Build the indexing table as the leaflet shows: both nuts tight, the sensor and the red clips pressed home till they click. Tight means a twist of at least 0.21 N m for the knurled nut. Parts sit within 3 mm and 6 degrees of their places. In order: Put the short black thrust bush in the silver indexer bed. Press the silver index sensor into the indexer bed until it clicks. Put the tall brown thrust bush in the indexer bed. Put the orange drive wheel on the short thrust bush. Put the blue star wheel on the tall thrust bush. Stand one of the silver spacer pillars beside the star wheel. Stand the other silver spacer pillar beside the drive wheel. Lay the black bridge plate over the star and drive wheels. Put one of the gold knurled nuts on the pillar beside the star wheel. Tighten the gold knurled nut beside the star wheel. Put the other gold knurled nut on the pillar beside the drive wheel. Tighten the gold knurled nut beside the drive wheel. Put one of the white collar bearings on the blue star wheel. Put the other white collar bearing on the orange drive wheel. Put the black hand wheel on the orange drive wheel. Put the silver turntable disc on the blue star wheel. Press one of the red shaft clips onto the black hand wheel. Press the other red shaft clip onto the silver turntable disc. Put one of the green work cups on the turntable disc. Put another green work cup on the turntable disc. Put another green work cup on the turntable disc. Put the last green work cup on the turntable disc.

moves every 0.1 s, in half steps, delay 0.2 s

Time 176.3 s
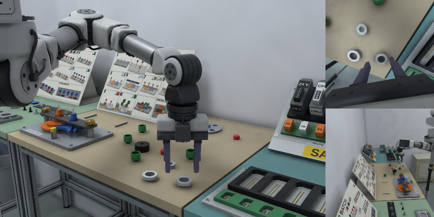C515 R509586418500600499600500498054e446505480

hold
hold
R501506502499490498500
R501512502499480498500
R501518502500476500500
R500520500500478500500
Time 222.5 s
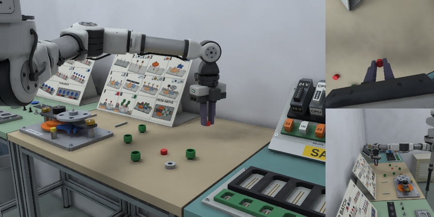C515 R535583497501600500588499548019e442512482

R385482522
R385482522
R383482523
R385480522
R386480521
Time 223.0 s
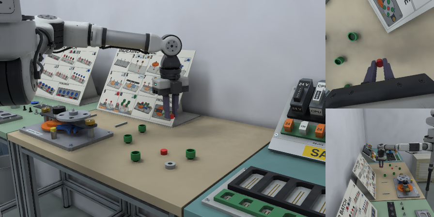C515 R502578503501600500587499548019e414507482

R385482520
R384482521
R384482521
R385482522e421484452
R386482521
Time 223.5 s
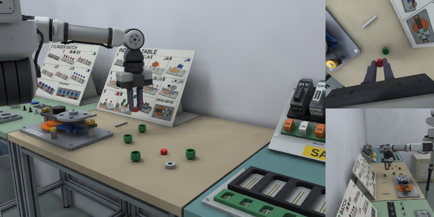C515 R473573508501600500588499548019e389504474

R386480521
R385480520
R384482521
R385482522
R386484521
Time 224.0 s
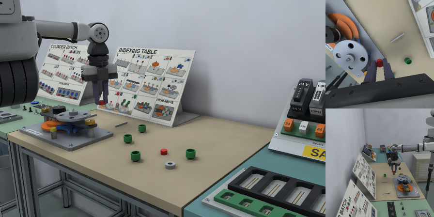C515 R444568514501600500588499548019e370501461

R390488520
R400496518
R417504516
R444514510
R469520506
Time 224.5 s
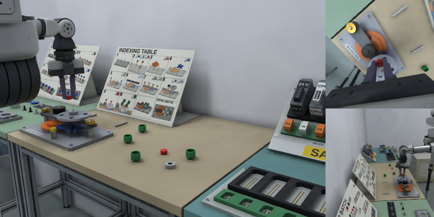C515 R415565519501600501588499548019e358502449

R488514502
hold
hold
hold
R500502500
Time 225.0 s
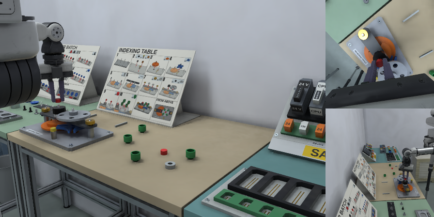C515 R407568521501600501587499548019e355504447

R502506499
R502510499
R500510500
R500510500
R500510500
R500510500
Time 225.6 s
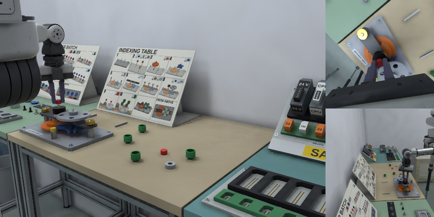C515 R407569521501600501587499548019e355505447

R500510500
R500510500
hold
hold
hold
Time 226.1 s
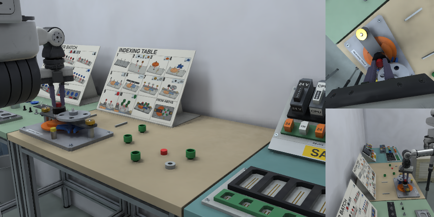C515 R407572521501600501587499548019e355506447

hold
R500506500
R500510500
R500514500
R500518500
R500520500
R502516499
R502510499
R502502499
R502496499
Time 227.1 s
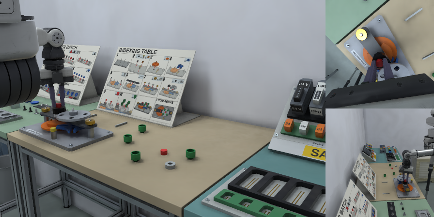C515 R407572521501600501587499548019e355506447

R502492499
R502490499
hold
hold
R502496499
R502500499502500499510
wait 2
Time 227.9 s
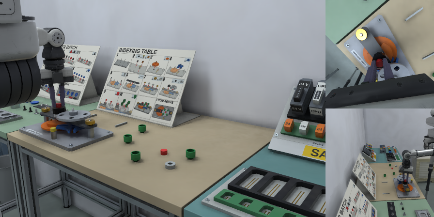C515 R407572521500600501587499548019e355506447

hold
R500500500
hold
R500498500
R502482499
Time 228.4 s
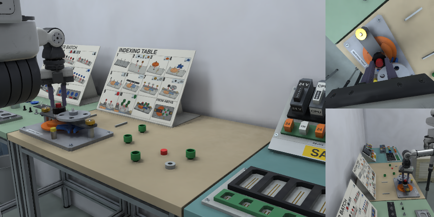C515 R407572521501600501588499548029e355506447

R506468494
R530468472
R556478449498500501507
R575494433
R581506428
